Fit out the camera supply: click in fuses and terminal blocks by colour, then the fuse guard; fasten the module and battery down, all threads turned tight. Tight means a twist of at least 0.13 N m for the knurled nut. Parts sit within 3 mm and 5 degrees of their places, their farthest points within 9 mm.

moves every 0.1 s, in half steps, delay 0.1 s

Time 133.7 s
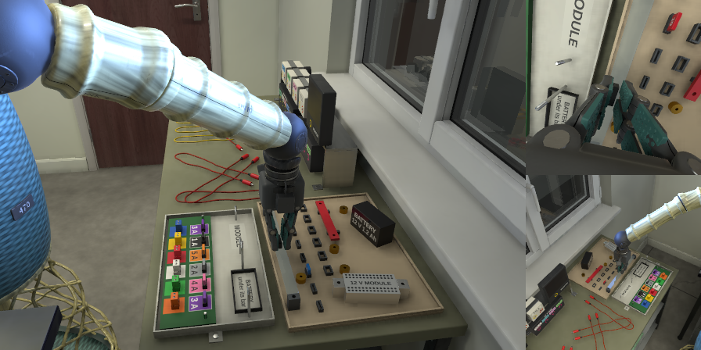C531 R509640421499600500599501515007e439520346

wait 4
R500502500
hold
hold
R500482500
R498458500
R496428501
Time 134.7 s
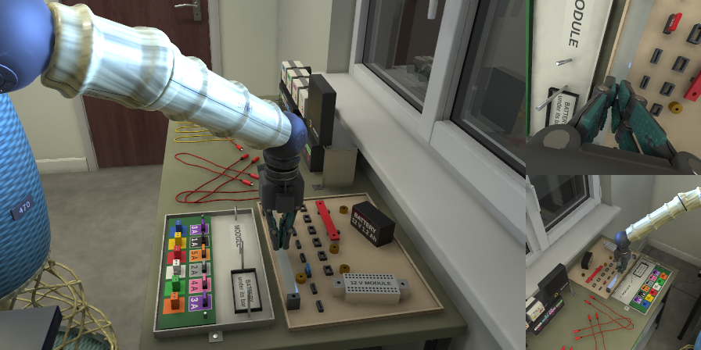C531 R509639421499600500599501515007e439519346

R486412498e465462486
R456426494500502500500e453456476
R425452487e446454471
R406476484e443456467
R398492484e446460469
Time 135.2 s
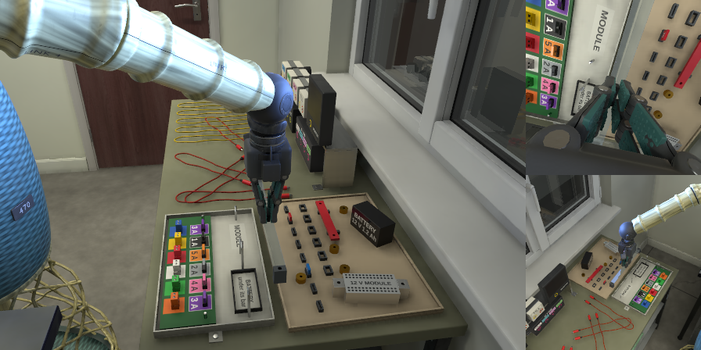C531 R500622419499600500599501514007e427508341

R397504482498502502500e450466472
R402512483e455472475
R416534486
R437558491
R469562495
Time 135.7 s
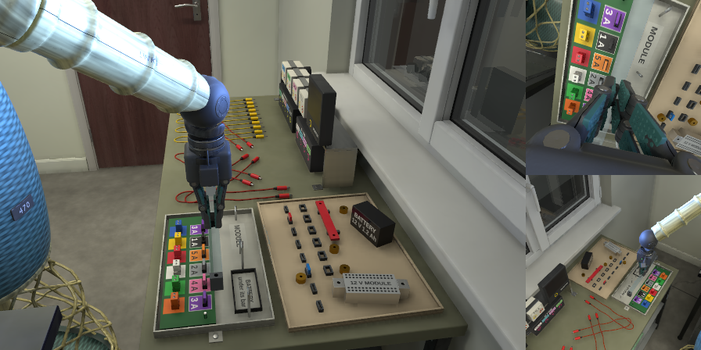C531 R474624415499600500599501514007e415499335

R489550498
R498526500
R500508500
hold
hold
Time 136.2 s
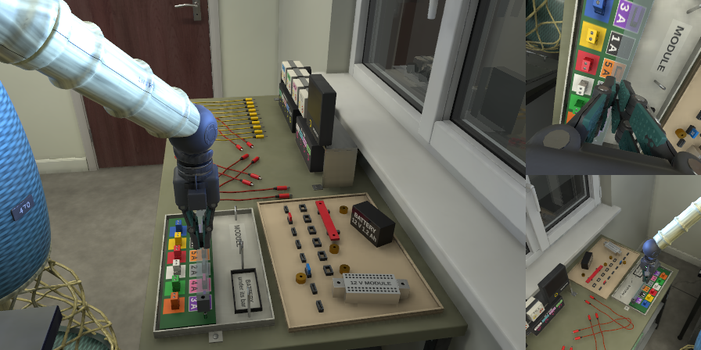C531 R469634414499600500599501514007e418501337

R502506500500502500500
R502510500
R502512500
R500510500
R498508500
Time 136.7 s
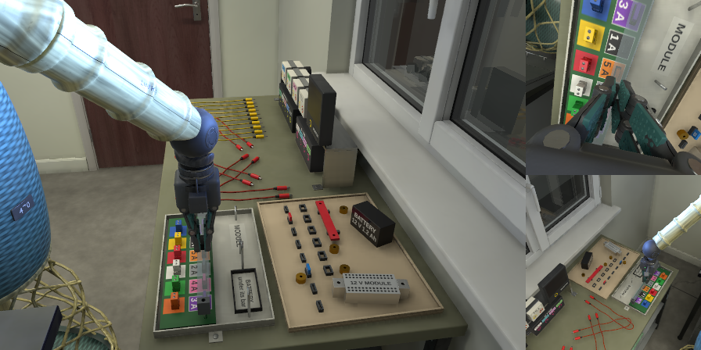C531 R470636414499600500599501513007e419501338

R498510500
hold
hold
hold
R500510502e508508499
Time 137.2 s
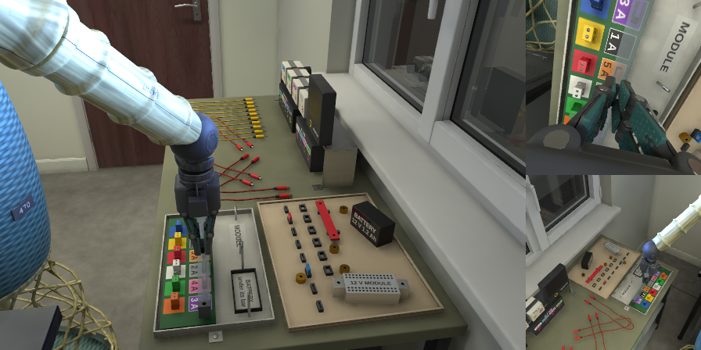C531 R470638414499600500599501513007e419502339

R500522502e514510502
R500526500
R500530500
R500534500
R500538500
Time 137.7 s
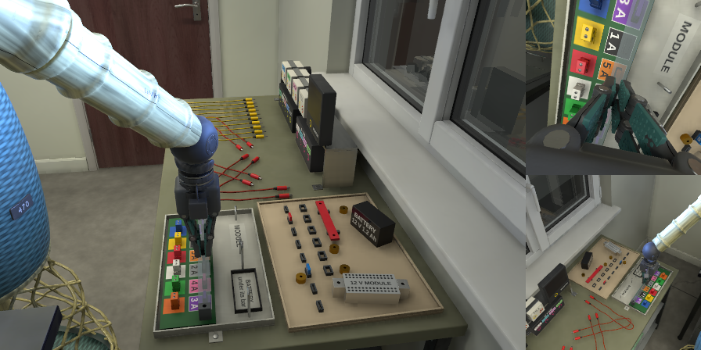C531 R470639414499600500599501513007e421502339

hold
hold
R500520500
R500504500
R500498500
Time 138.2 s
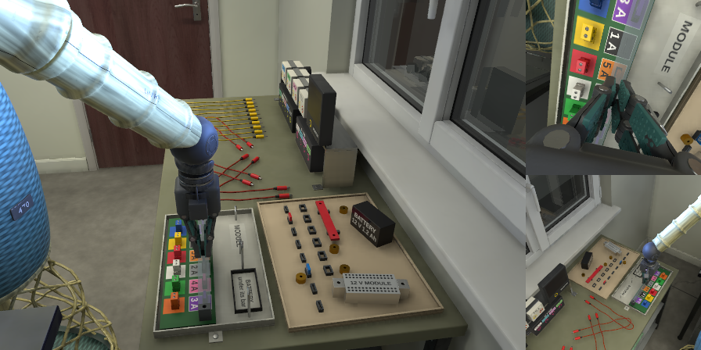C531 R470639414499600500599501513007e421502339

R500494502
hold
hold
R500494502500500500511
hold
hold
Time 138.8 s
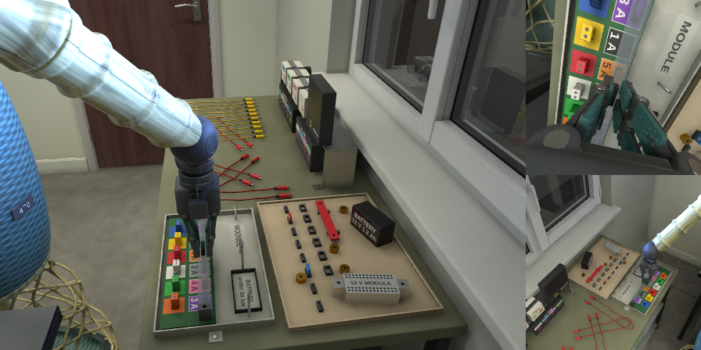C531 R470639414499600500599501513018e420502339

hold
R500490500
R500468500
R521454494500490500506
R558458484500470500500e510530454
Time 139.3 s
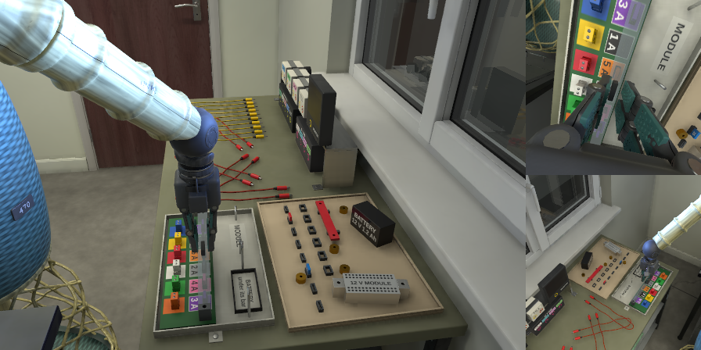C531 R470634414499600500599501514018e418501338

R589474476500456500513
R603490474500450502500
R605496475500448500507
R605500475500446498500e546566476
R607502471500446498507e545566480
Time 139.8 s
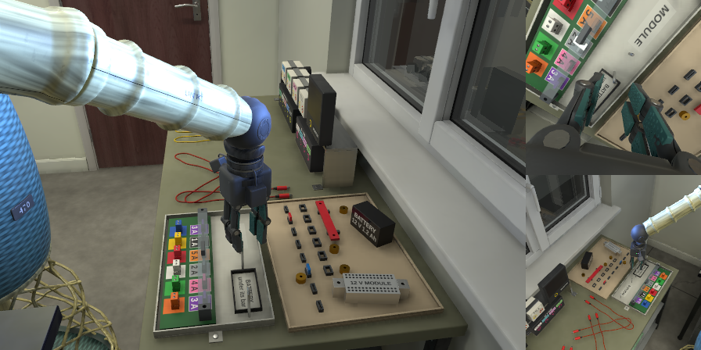C531 R495629408498600500584501554039e426513328

R607502471500448500500e545564488
R605500475500448500507e544562496
R605502475500446498500e543560503
R605502475500446498507e542560509
R605502475500448498500e542558517
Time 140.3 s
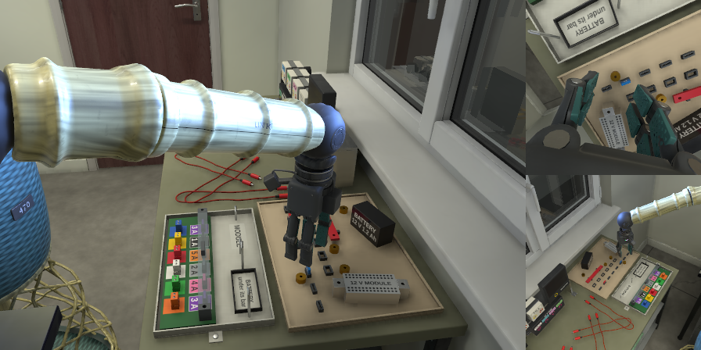C531 R523629400498600500548501588056e438531325

R605504475500448498506e543560523
R603508476500448498500e543564527
R586518481502458498500e537554528
R555532488500474498500e524542518
R524528496499486496500e514524510
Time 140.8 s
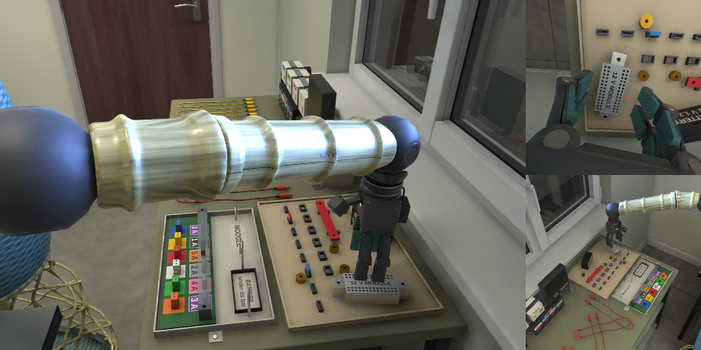C531 R549632393497600500507500600067e450547331

R506516501
R502502500500500498503
R500498500500500498503
hold
R500500502500500500500
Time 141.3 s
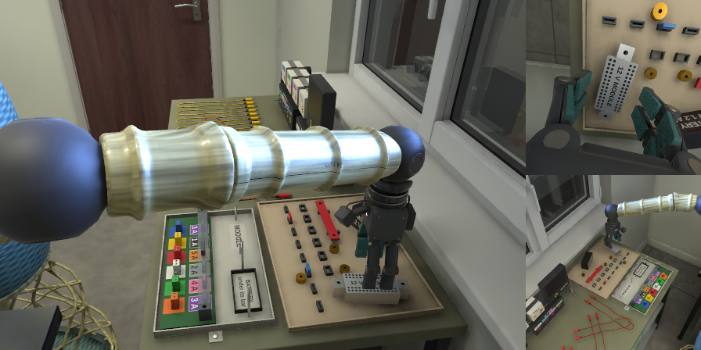C531 R551635393499600500503500600070e451550332

hold
hold
hold
R500516502500500500491
R503534504
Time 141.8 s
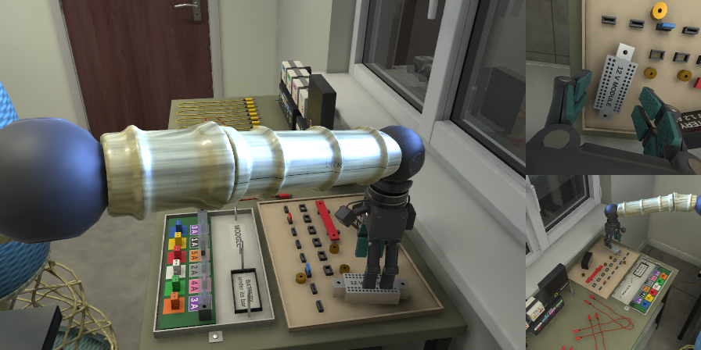C531 R551635393499600500503500600070e451550332

R503540504
R500532502
R498524500
R500520500
R500514500
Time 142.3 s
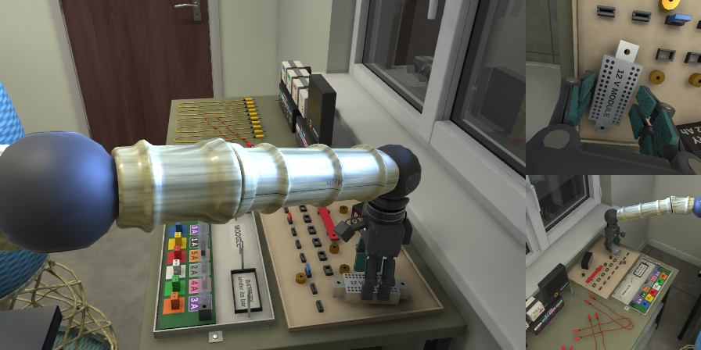C531 R551644394499600500503500600061e453554333

R500506500
hold
R500500500500500500460
R500500500500500500460
R498500500500500500460
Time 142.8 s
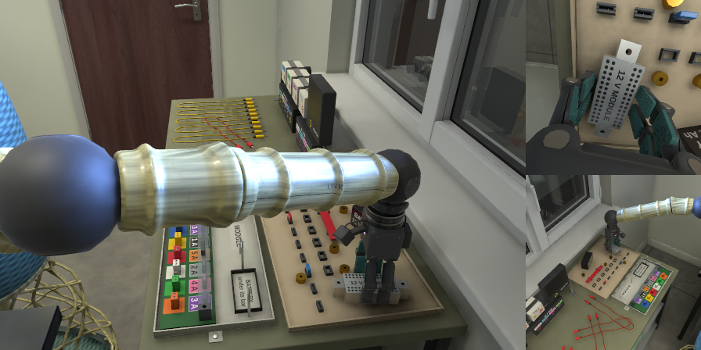C531 R551645394499600500503500600055e453555333

R498500500500500500490
R500498500500500500490
R500498502500500500490
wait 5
R500478500e497496494
R498456500
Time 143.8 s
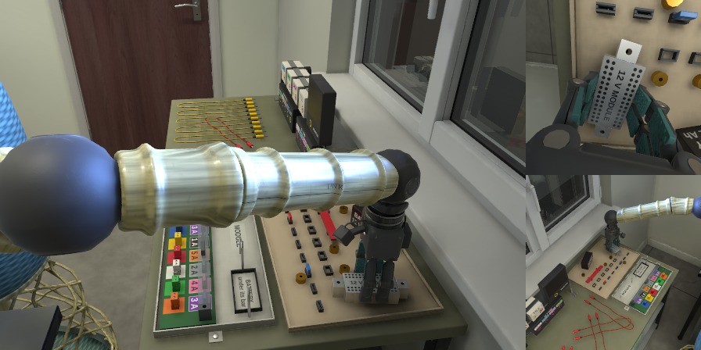C531 R551645394499600500503500600050e453555333

R496426501
R489410508500506500500
R464420525500524500500e475444498
R437448544500540500500e471442495
R418474555498548500500e471444497
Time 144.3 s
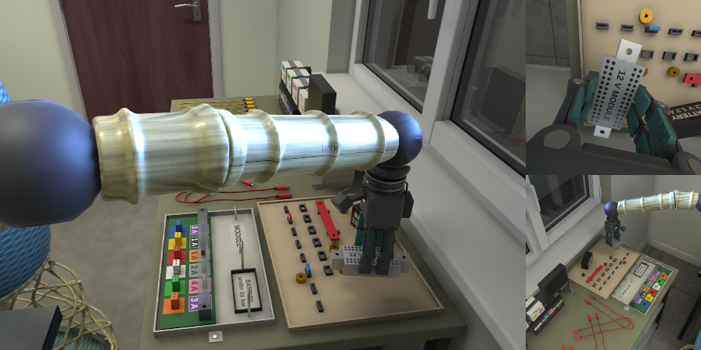C531 R548628396499600500511500599050e449545333

R415490558498552502500e472444505
R413498560500554502500e473446511
R413500560500554502500e474446515
R411498560500554502500e473444521
R413498558500554500500e472444527
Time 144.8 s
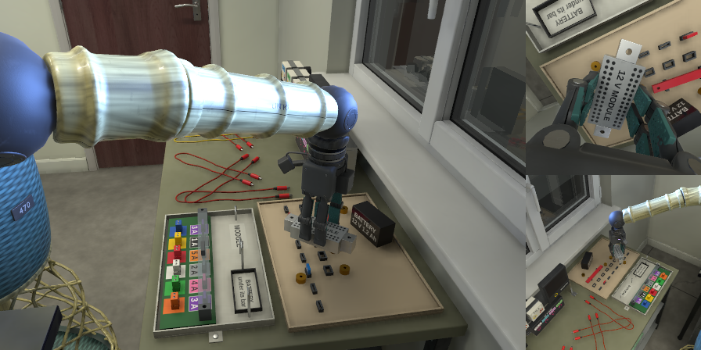C531 R525625411499600500556501583050e442530334

R413500560500554500500
R413498560500552502500
R413498560500552502500
R413502560500554502500
R416512555500552500500e475452553
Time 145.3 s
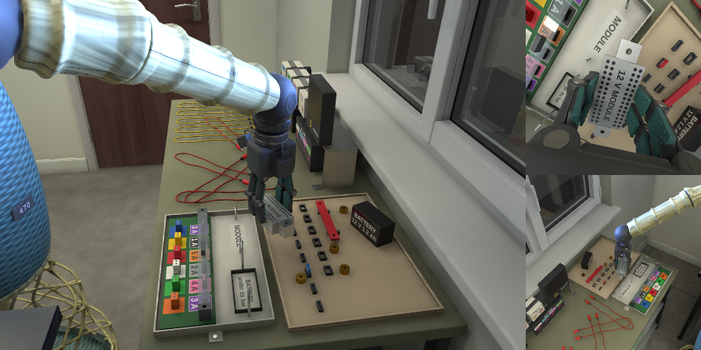C531 R502625427499600500589501545050e434514344

R426524550500546500500e481464554
R453536533500530502500
R480540516500512502500
R496526503
hold
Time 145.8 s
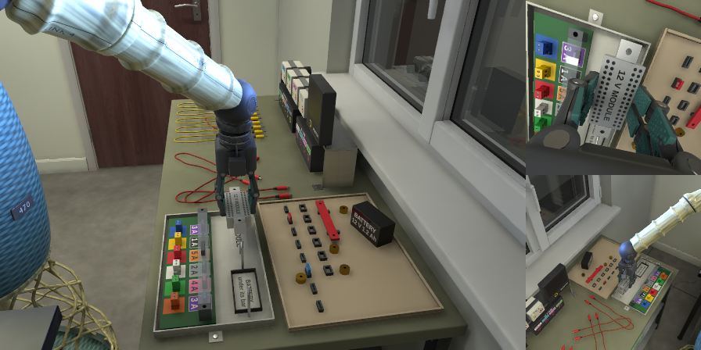C531 R486632438499600499599501513050e430506357

hold
hold
R502504500500502500500
R500508500
R500510500
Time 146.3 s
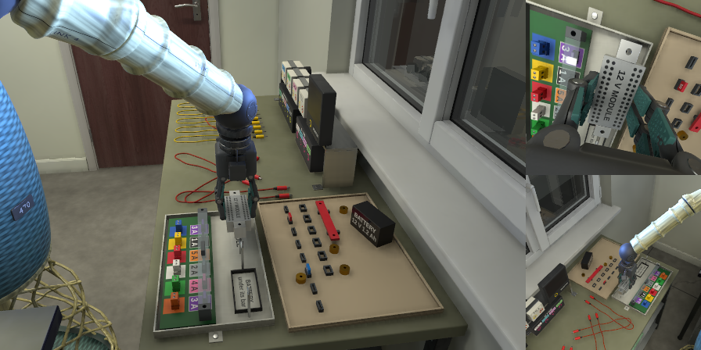C531 R486634438499600500599501513050e431507357

R500508500
R500508500
R500508500
hold
hold
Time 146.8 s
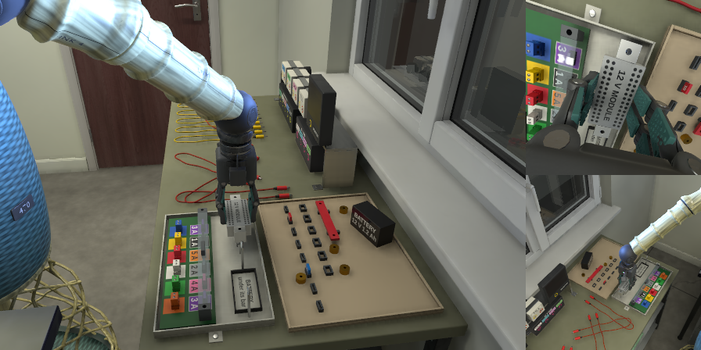C531 R486637438499600500599501512050e432508358

hold
R500512500
R500526502
R500534502
R500532502
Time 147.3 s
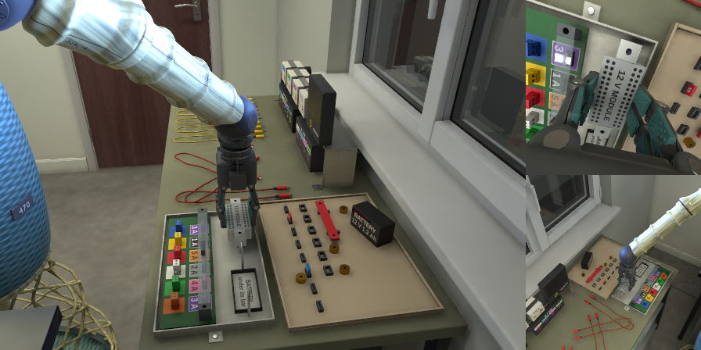C531 R486640438498600500599502512050e433509359

R500524500
R500518500
R500508500
R500502500
R500500500
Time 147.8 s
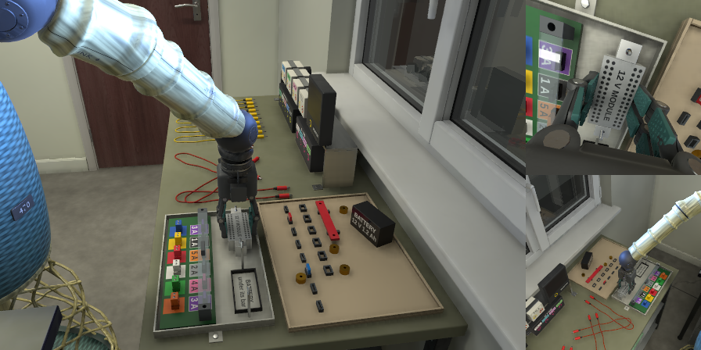C531 R486646438499600500599501513050e436511361

hold
R500502500500500500510
hold
hold
hold
R500496500
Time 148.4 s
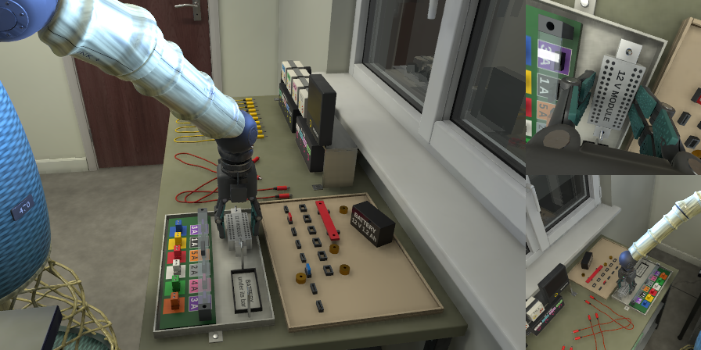C531 R487646438499600500599501513061e436511361

R500476500
R502454500500502500504e485486482
R514430500500508500500
R536420500500518500512
R569440500500534500500
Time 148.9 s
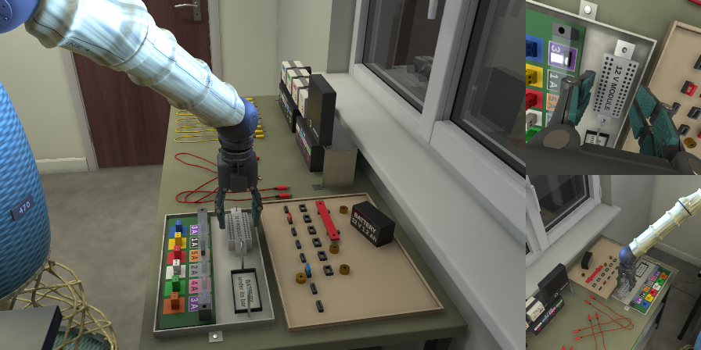C531 R488637438499600500599501510061e433508359

R595472499500550500521
R609494499500556500500e531528539
R611500499500556500519
R609500499500556500500
R609500499500558498509
